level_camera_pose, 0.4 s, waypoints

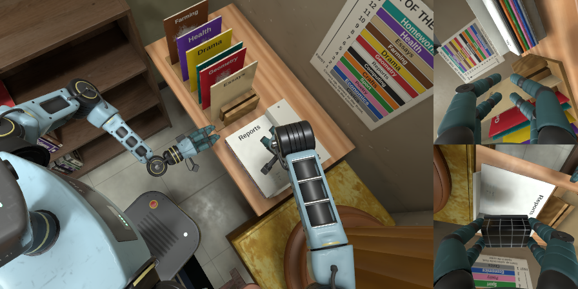R 211 700 214, 18 96 20, -75 0 66, 67, tips 19 -41 132, 19 42 131, -19 42 131, -19 -41 132. L 12 844 316, 83 4 55, -31 85 42, 13, tips 19 14 131, 19 -15 131, -19 -14 131, -19 15 131. Base. Camera 1724, 3 95 31, 100 -3 0
R553675304518596520425500566067t500500500i500500500m500500500r500500500 L503711329583504555469585542013t500500500i500500500m500500500r500500500 B500500500

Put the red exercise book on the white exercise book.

R553675304518596520425500566052t501518499i497468495m498468495r499531494 L497709338583502556456563564013t500501500m500500499
